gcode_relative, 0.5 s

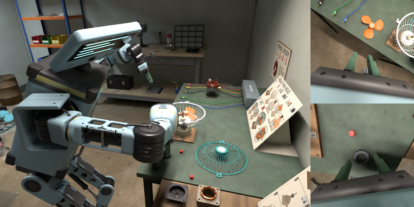R 461 -64 839, 1 -1 -100, 7 -100 1, 66. L 406 375 1043, 42 0 -91, 0 -100 0, 30. Base. Camera 394 -870 1467, 3 90 -43, 100 -5 -4

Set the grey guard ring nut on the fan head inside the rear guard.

T1 G91 G1 X0.0 Y1.2 Z-19.9
